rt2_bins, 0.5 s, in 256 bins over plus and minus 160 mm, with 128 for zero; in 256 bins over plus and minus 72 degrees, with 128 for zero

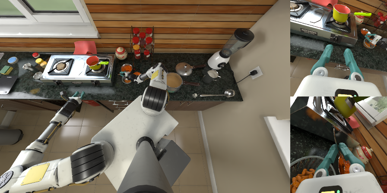R 554 -267 88, 94 32 -14, 27 -43 86, 2. L 533 111 234, 63 -63 -45, -70 -71 0, 29. Camera -17 -39 912, 26 -25 -93, -70 -71 0

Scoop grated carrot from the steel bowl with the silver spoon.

0 131 118 125 123 127 128 255 128 128 128 128 128 128 152
